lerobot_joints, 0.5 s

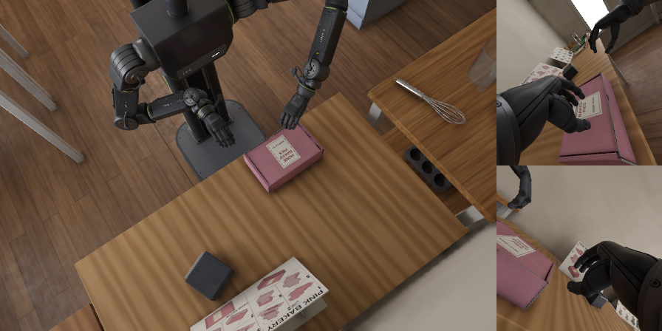R joints -13 26 -55 139 -67 -64 63, 357 -60 918, 71 2 -71, 71 1 71, 26, tips 13 20 104, 18 59 105, 3 59 105, -11 59 102, -23 61 92. L joints 119 61 -147 122 -32 13 109, 419 152 930, 8 -24 -97, -31 92 -25, 36, tips 8 -14 105, 22 -65 105, 3 -62 105, -11 -62 102, -23 -64 92. Torso joints 722. Base. Camera 931 -237 2122, -35 14 -93, 55 83 -9
{"right_j1.pos": -13.3, "right_j2.pos": 25.6, "right_j3.pos": -54.9, "right_j4.pos": 139.1, "right_j5.pos": -66.8, "right_j6.pos": -64.2, "right_j7.pos": 62.8, "right_grip.pos": 33, "right_thumb_x.pos": 12.8, "right_thumb_y.pos": 19.9, "right_thumb_z.pos": 104.3, "right_index_x.pos": 17.9, "right_index_y.pos": 58.6, "right_index_z.pos": 105.5, "right_middle_x.pos": 3.4, "right_middle_y.pos": 59.0, "right_middle_z.pos": 104.9, "right_ring_x.pos": -10.8, "right_ring_y.pos": 59.3, "right_ring_z.pos": 101.9, "right_little_x.pos": -23.3, "right_little_y.pos": 60.8, "right_little_z.pos": 92.0, "left_j1.pos": 118.6, "left_j2.pos": 60.7, "left_j3.pos": -146.6, "left_j4.pos": 122.3, "left_j5.pos": -32.4, "left_j6.pos": 13.0, "left_j7.pos": 108.6, "left_grip.pos": 45, "left_thumb_x.pos": 8.1, "left_thumb_y.pos": -14.5, "left_thumb_z.pos": 104.8, "left_index_x.pos": 22.1, "left_index_y.pos": -64.7, "left_index_z.pos": 105.2, "left_middle_x.pos": 2.7, "left_middle_y.pos": -62.0, "left_middle_z.pos": 105.2, "left_ring_x.pos": -10.7, "left_ring_y.pos": -62.5, "left_ring_z.pos": 102.2, "left_little_x.pos": -23.2, "left_little_y.pos": -63.7, "left_little_z.pos": 91.8, "t1.pos": 722.4, "forward.pos": 0.0, "left.pos": 0.0, "turn_left.pos": 0.0}

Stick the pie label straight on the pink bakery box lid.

{"right_j1.pos": -13.2, "right_j2.pos": 25.5, "right_j3.pos": -54.9, "right_j4.pos": 139.1, "right_j5.pos": -66.6, "right_j6.pos": -64.3, "right_j7.pos": 62.5, "right_grip.pos": 33, "right_thumb_x.pos": 12.8, "right_thumb_y.pos": 19.9, "right_thumb_z.pos": 104.1, "right_index_x.pos": 18.0, "right_index_y.pos": 58.8, "right_index_z.pos": 104.9, "right_middle_x.pos": 4.1, "right_middle_y.pos": 58.6, "right_middle_z.pos": 104.8, "right_ring_x.pos": -10.8, "right_ring_y.pos": 59.2, "right_ring_z.pos": 101.8, "right_little_x.pos": -23.4, "right_little_y.pos": 60.4, "right_little_z.pos": 91.3, "left_j1.pos": 120.0, "left_j2.pos": 88.6, "left_j3.pos": -135.6, "left_j4.pos": 117.6, "left_j5.pos": -49.0, "left_j6.pos": 44.1, "left_j7.pos": 112.5, "left_grip.pos": 45, "left_thumb_x.pos": 11.0, "left_thumb_y.pos": -14.3, "left_thumb_z.pos": 104.7, "left_index_x.pos": 19.5, "left_index_y.pos": -63.7, "left_index_z.pos": 105.1, "left_middle_x.pos": 2.7, "left_middle_y.pos": -63.1, "left_middle_z.pos": 105.2, "left_ring_x.pos": -10.7, "left_ring_y.pos": -63.5, "left_ring_z.pos": 102.2, "left_little_x.pos": -23.0, "left_little_y.pos": -65.5, "left_little_z.pos": 91.6, "t1.pos": 721.6, "forward.pos": -0.2, "left.pos": 0.0, "turn_left.pos": 0.0}
